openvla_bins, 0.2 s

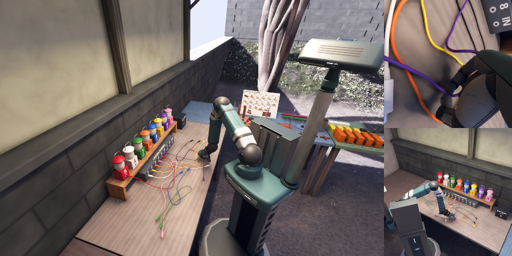R 111 254 1516, 32 61 73, -85 -16 51, 0, tips 17 38 106, 19 52 108, 6 44 65. Base. Camera 1752, 2 -86 -51

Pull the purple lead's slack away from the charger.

128 128 128 128 128 128 0 128 122 129 127 136 129 128 127 131 128 128 128
